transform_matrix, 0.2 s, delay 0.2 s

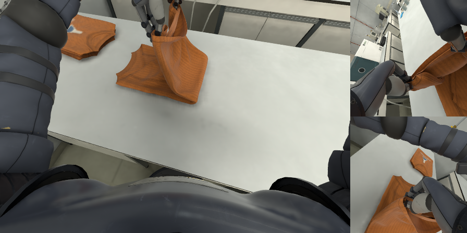R 482 81 224, -2 -5 -100, 38 92 -6, 0, tips 15 38 125, 22 51 126, 3 50 125, -12 46 122, -28 48 109. L 669 36 225, 28 -6 -96, 5 100 -5, 0, tips 13 -42 124, 21 -51 126, 5 -51 126, -13 -47 122, -28 -49 109. Base. Head 3 62. Camera 114 4 445, 47 3 -88, 5 -100 0
right matrix: -0.925 0.380 -0.025 0.482 0.381 0.923 -0.054 0.081 0.002 -0.059 -0.998 0.224; gripper: 0.000; thumb: 0.015 0.038 0.125; index: 0.022 0.051 0.126; middle: 0.003 0.050 0.125; ring: -0.012 0.046 0.122; little: -0.028 0.048 0.109
left matrix: -0.959 0.053 0.277 0.669 0.037 0.997 -0.065 0.036 -0.280 -0.052 -0.959 0.225; gripper: 0.000; thumb: 0.013 -0.042 0.124; index: 0.021 -0.051 0.126; middle: 0.005 -0.051 0.126; ring: -0.013 -0.047 0.122; little: -0.028 -0.049 0.109
base: 0.000 0.000 0.000
head: 0.054 1.082

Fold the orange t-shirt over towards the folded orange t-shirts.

right matrix: -0.929 0.369 -0.026 0.493 0.370 0.926 -0.069 0.124 -0.001 -0.074 -0.997 0.185; thumb: 0.020 0.077 0.104; index: 0.019 0.029 0.115; middle: 0.005 0.040 0.120; little: -0.027 0.048 0.109
left matrix: -0.958 0.069 0.277 0.680 0.045 0.995 -0.092 0.079 -0.282 -0.075 -0.957 0.186; thumb: 0.020 -0.079 0.104; index: 0.019 -0.029 0.116; middle: 0.005 -0.041 0.120; little: -0.028 -0.050 0.110
head: 0.057 1.079
